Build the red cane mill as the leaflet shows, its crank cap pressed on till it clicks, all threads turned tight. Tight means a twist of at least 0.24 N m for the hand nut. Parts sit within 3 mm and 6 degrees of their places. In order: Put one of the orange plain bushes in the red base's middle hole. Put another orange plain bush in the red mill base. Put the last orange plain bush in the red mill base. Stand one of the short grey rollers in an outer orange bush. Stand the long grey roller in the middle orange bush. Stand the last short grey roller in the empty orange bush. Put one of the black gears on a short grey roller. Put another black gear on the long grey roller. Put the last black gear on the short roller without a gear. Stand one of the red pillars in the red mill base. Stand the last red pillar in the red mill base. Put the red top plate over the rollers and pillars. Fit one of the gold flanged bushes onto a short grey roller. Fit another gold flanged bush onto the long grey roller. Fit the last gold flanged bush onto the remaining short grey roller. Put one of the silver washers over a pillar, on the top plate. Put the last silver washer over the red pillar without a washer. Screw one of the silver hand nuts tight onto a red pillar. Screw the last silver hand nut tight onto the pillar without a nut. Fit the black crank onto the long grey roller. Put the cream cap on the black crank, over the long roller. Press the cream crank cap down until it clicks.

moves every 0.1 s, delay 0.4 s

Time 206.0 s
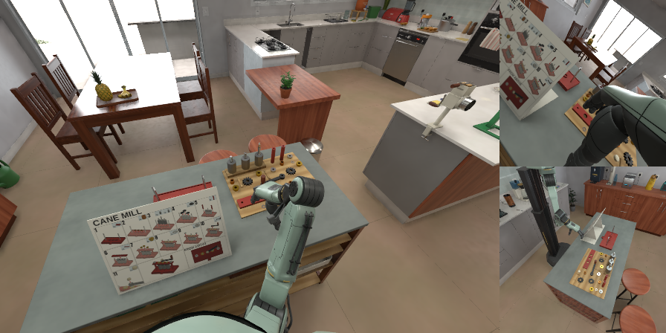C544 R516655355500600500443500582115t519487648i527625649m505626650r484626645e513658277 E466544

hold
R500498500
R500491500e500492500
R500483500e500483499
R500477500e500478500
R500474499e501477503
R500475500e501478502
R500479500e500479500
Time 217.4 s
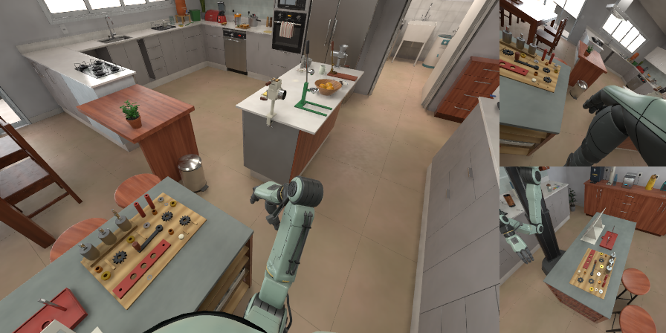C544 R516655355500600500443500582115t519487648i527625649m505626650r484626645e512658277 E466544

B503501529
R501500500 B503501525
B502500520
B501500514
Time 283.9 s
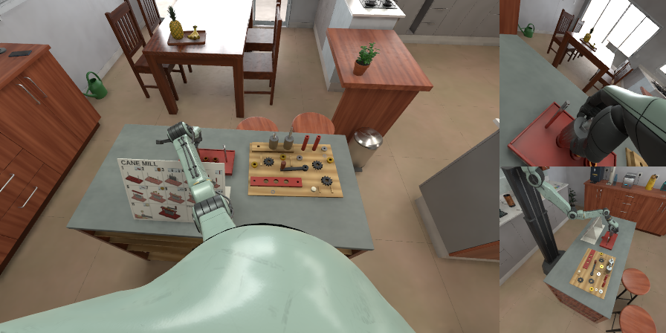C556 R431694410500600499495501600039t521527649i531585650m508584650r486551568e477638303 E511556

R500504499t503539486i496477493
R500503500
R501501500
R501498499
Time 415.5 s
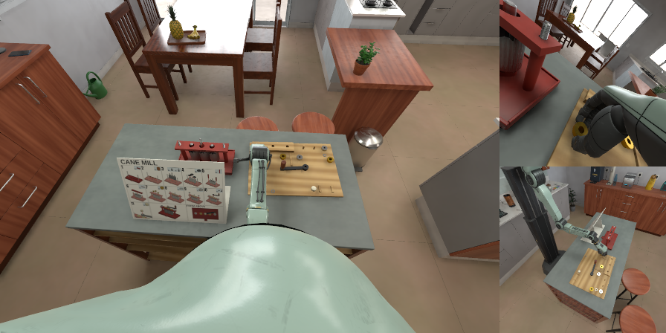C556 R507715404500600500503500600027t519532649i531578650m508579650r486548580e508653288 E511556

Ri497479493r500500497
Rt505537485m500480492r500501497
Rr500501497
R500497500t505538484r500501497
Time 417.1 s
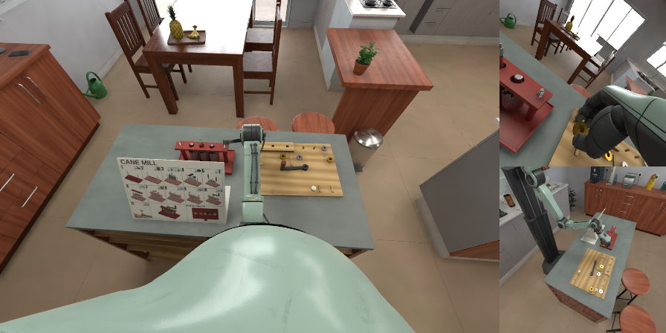C556 R495681405500600500503500600023t520535648i532577650m508577650r486552567e503650293 E511556

R447496507
R452503505
R462508504
R475511503
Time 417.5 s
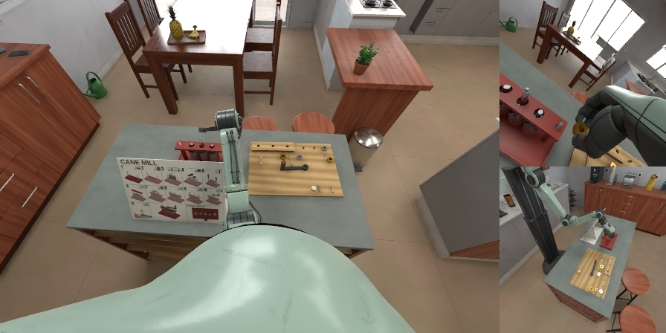C556 R474672407500600500504500600023t520535648i531577650m507577650r486552567e494646299 E511556

R489511501
R497509500
R500506500
hold
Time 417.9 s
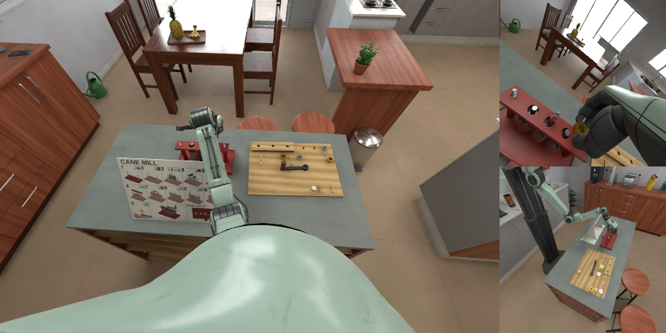C556 R457675409501600499504501600023t520535648i531578650m507577650r486552567e487643301 E511556

hold
R501500500500501500500
Rt504536486i496479493
hold
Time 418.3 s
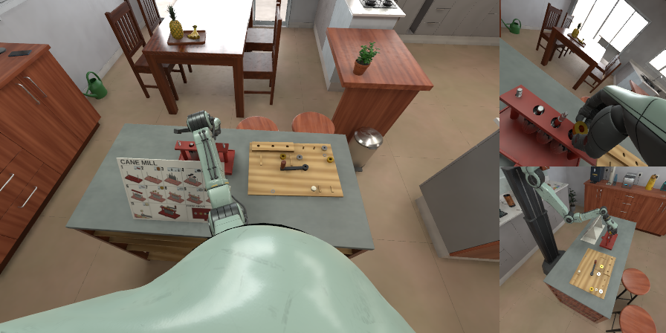C556 R455678409500600500504500600023t520535648i531578650m507577650r486552567e486644301 E511556

hold
R500501499501500500500
R500504498502500500500
R500508498
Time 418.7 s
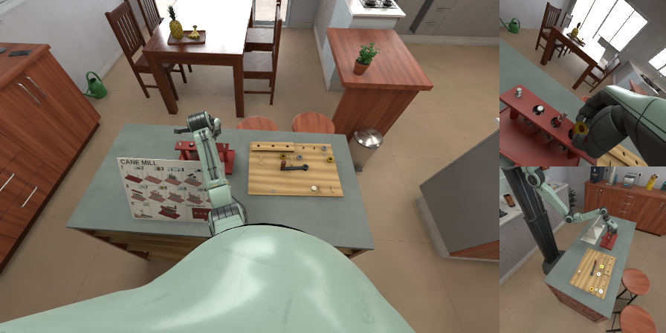C556 R456678409500600499504501600023t520535648i530578650m507577650r486552567e487644301 E511556

R500511498
R500508499
R500504500t503535486
R500502501
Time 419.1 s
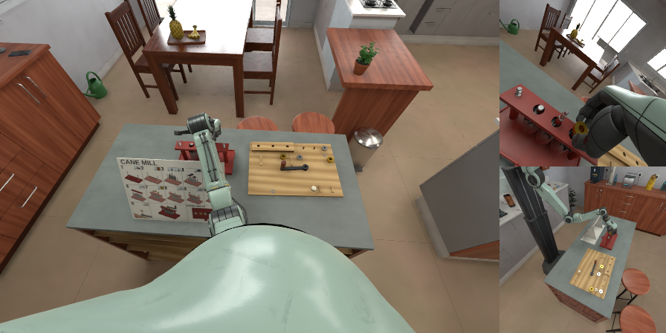C556 R456680409500600501504499600023t520535648i530578650m507577650r486552567e487645299 E511556

R500502501
hold
R500500499
hold
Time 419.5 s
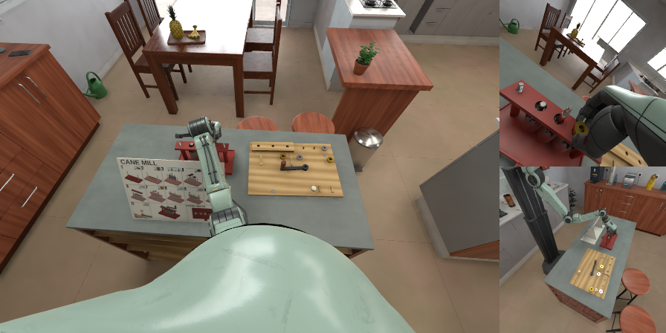C556 R456683408500600501504499600023t520535648i530578650m507577650r486552567e487645298 E511556

R501501499
hold
R501500500
R501501501
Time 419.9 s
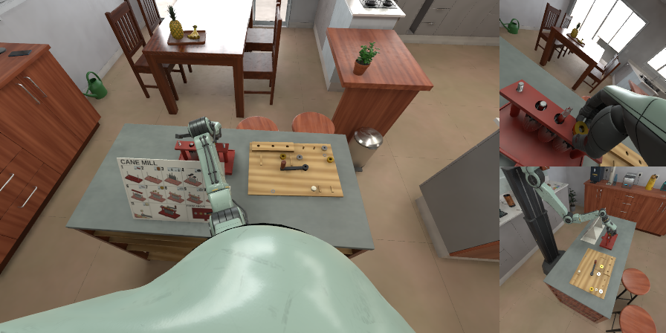C556 R456683408500600501505499600023t520535648i530578650m507577650r486552567e487645298 E511556

R500501501
R500502500
R500504500
hold
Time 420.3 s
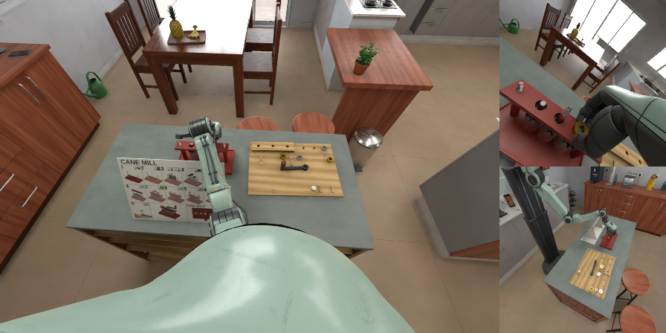C556 R456683408500600501504499600023t520535648i530578650m507577650r486552567e487645298 E511556

hold
R500500500t502536485
R500496500
R500495500
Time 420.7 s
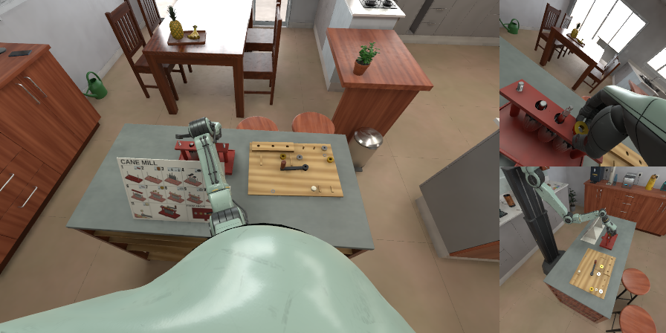C556 R456683409500600501504499600023t520535648i530578650m507577649r486552567e487645299 E511556

R500495500
hold
hold
hold
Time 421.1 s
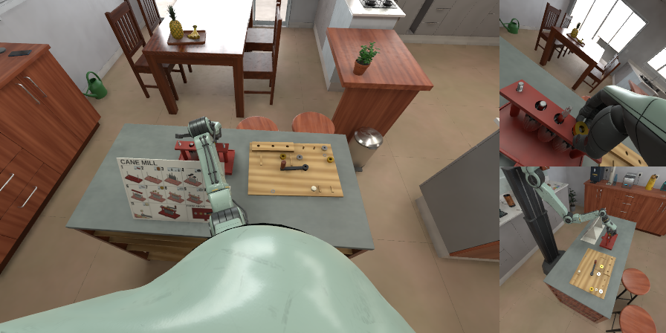C556 R456682408500600501504499600023t518535648i530577650m507577650r486552567e487645298 E511556

Rt505535486
R500499500
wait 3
R500501501501500500500
R499502501
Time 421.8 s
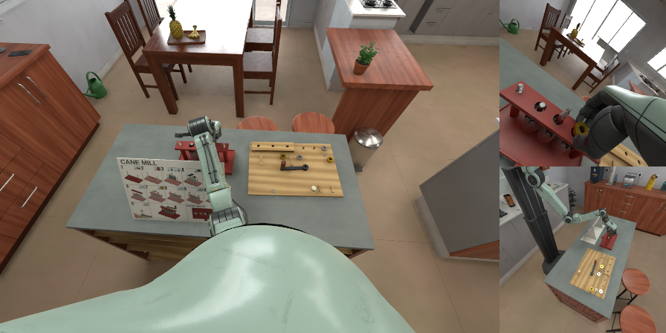C556 R456681408500600501504499600023t518535648i530577650m507577650r486552567e487645299 E511556

R499502500501500500500
R500502500
R500503501
hold
R499501500
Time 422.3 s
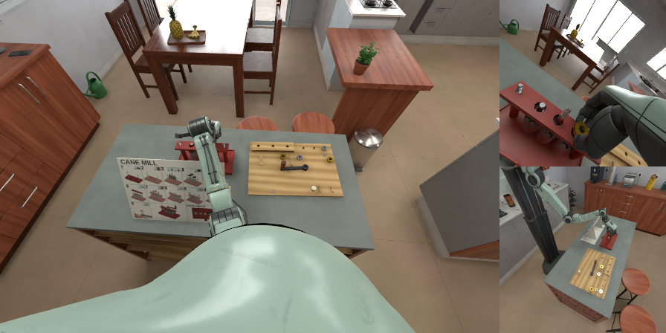C556 R455682409500600502505498600023t518535648i530577650m507577650r486552567e487645298 E511556

R499501499t506536486m500483493
R500501499
R501501499
hold
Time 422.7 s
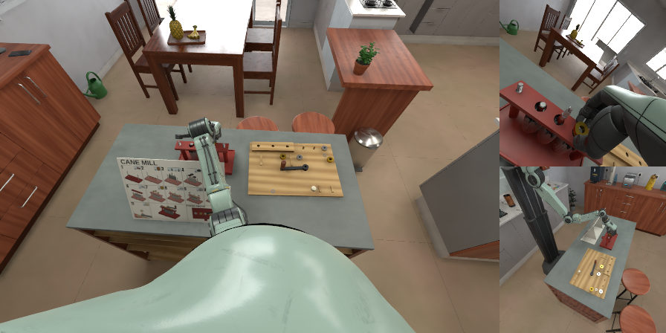C556 R455683409500600503505497600023t518535648i530577650m507577650r486552567e487645298 E511556

R501499501
hold
R500500501
R500502500
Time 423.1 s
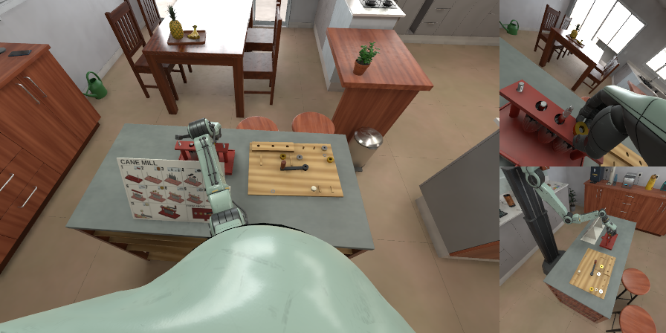C556 R455683408500600503504497600023t518535648i530577650m507577650r486552567e487646297 E511556

R500503500
hold
hold
Rt504527491i498484495m500487495
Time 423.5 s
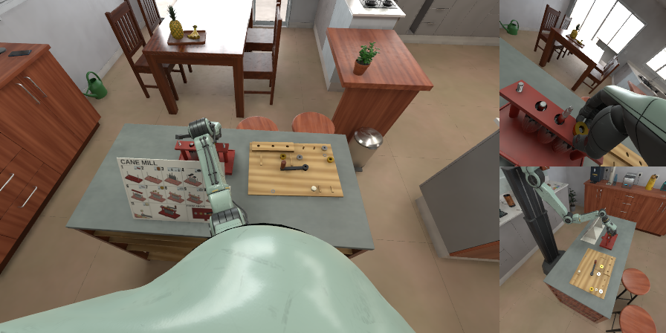C556 R455683409500600503504497600023t518535648i530577650m507577650r486552567e487646298 E511556

Rt501509498i499495499m500495499
R500501499t500499500i500501500m500501500
hold
R500501500i500501500
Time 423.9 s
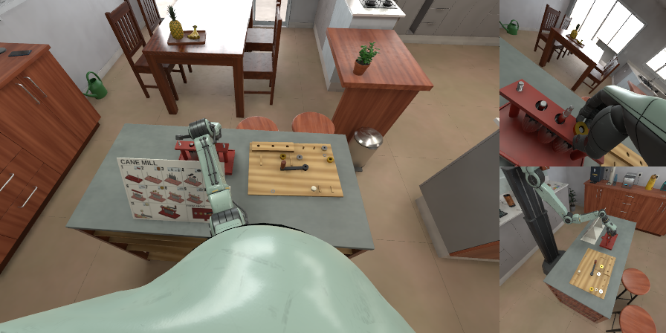C556 R455684409500600503504497600023t519535648i530577650m507577650r486552567e487646298 E511556

Rt500500499i500501500m500501500
Rt500498500i500503500m500503500
Rt501494500i500508500m500507500r500498503
Ri500509500m501508500r500497507
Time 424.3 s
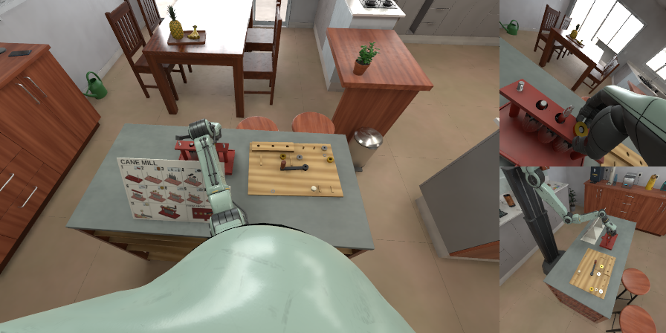C556 R455684409500600503504497600027t518532649i530578650m507579650r486552567e487646298 E511556

Rt501497500i500508500m502507500r500497508
Rt501500500i500501500m502505500r500499507
Ri500498500m501501500r500500505
Rt500501500i500497500m500497500
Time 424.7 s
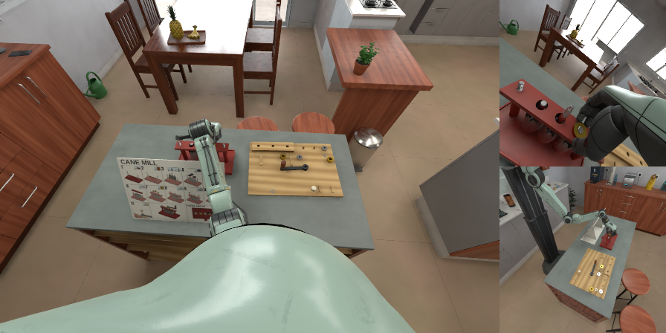C556 R455684409500600503504497600039t519527648i530585650m507584650r486550571e487646298 E511556

Rr500500502
hold
R500499500t500498500i500502500m500501500
R500494500
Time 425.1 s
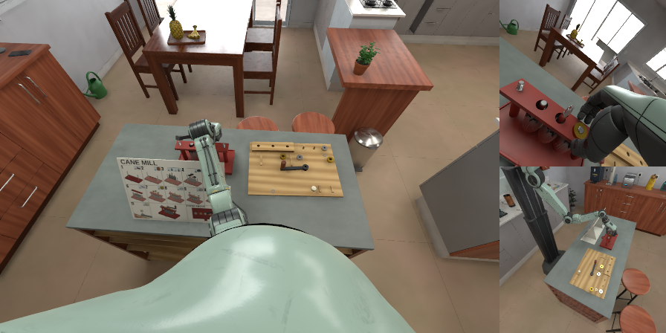C556 R455684409500600503504497600040t520527648i530586650m509587650r486549579e487646298 E511556

R501487500
R508480500500503500500
R518477501500507500500
R532483503499512500500
R544492504499516500500
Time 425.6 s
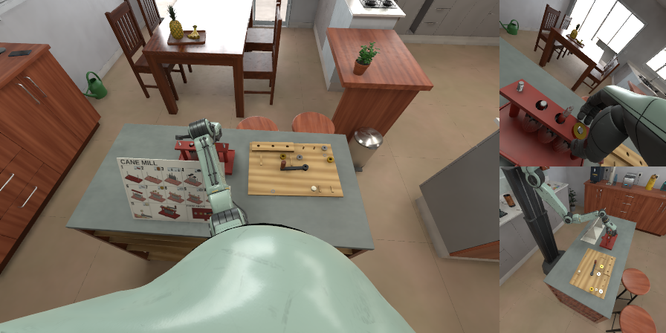C556 R455682409500600503504497600042t519526648i530587650m509587650r486549580e487645298 E511556

R550501505499517500500
R552508504499518500500
R551512504500519500500
R550514504500518499500
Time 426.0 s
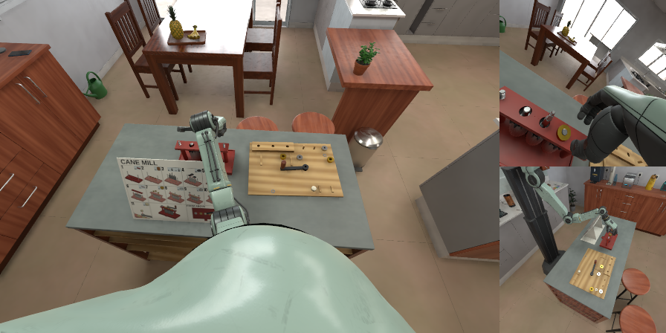C556 R466674410500600502518498598043t519525648i530587650m509587650r486549580e490645300 E511556

R550515504499518499500
R550516504500518500500
R550519504500518500500
R549520504500519499500
